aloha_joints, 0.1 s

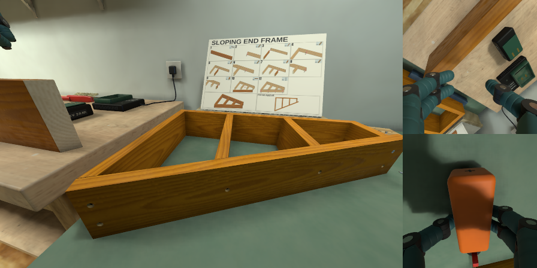R joints 89 128 -120 123 -73 34 73, 243 -482 29, 19 21 -96, -22 96 17, 35, tips 0 -24 143, 12 28 147, -12 28 147. L joints 130 98 -100 113 -81 76 70, 481 353 291, 35 1 -94, 81 49 31, 44, tips 0 31 145, 12 -30 147, -12 -30 147. Torso joints 455. Base. Head 0 25. Camera 198 0 232, 91 0 -42, 0 -100 0
[2.261, 1.703, -1.754, 1.976, -1.413, 1.323, 1.228, 0.35, 0.000, 0.031, 0.145, 0.012, -0.030, 0.147, -0.012, -0.030, 0.147, 1.556, 2.235, -2.102, 2.154, -1.278, 0.593, 1.272, 0.28, 0.000, -0.024, 0.143, 0.012, 0.028, 0.147, -0.012, 0.028, 0.147, 0.455, 0.000, 0.000, 0.000, 0.000, 0.435]

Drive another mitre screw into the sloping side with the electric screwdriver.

[2.260, 1.702, -1.754, 1.974, -1.413, 1.322, 1.227, 0.34, 0.000, 0.031, 0.145, 0.012, -0.030, 0.146, -0.012, -0.030, 0.147, 1.556, 2.215, -2.087, 2.149, -1.281, 0.597, 1.295, 0.16, 0.000, 0.010, 0.125, 0.012, -0.001, 0.136, -0.012, -0.002, 0.136, 0.455, 0.000, 0.000, 0.000, 0.000, 0.434]
